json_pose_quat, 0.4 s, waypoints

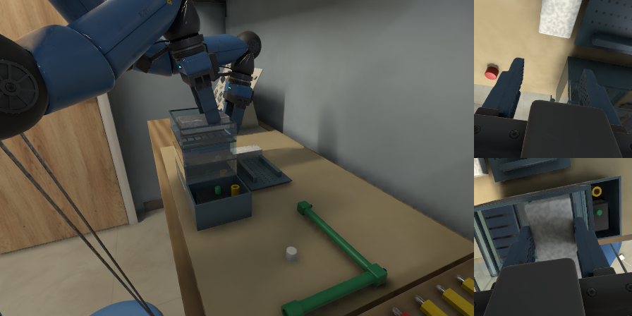R 415 84 215, 25 0 -97, 0 -100 0, 47. L 516 240 131, -26 0 -97, 0 -100 0, 64. Base. Camera 288 -417 347, 32 85 -42, 93 -36 -2
{"right": {"position": [0.415, 0.084, 0.215], "rotation": [0.001, 0.992, 0.001, 0.124], "gripper": 0.047}, "left": {"position": [0.516, 0.240, 0.131], "rotation": [0.000, 0.991, 0.002, -0.131], "gripper": 0.064}, "base": [0.000, 0.000, 0.000]}

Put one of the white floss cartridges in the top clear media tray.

{"right": {"position": [0.415, 0.083, 0.195], "rotation": [0.000, 0.992, 0.001, 0.124], "gripper": 0.037}}
